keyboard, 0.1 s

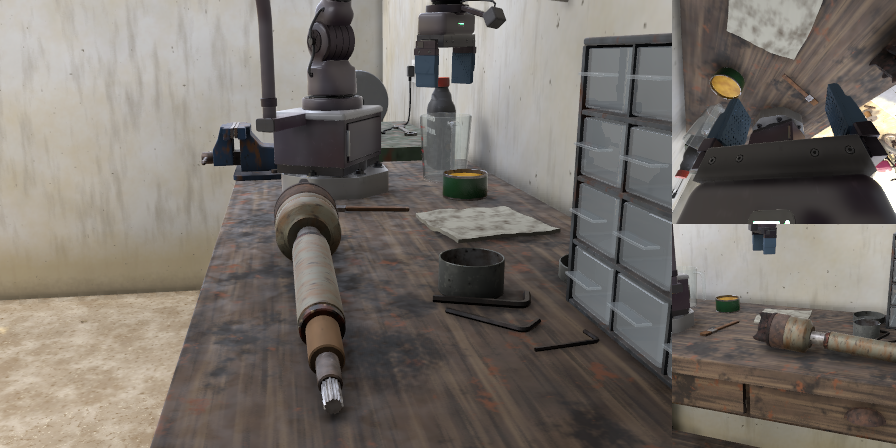R 182 44 1133, -1 100 3, -68 1 -74, 94. Camera 1169, -1 25 97, 100 2 0

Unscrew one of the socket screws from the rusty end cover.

> a19 f7 s8 e4
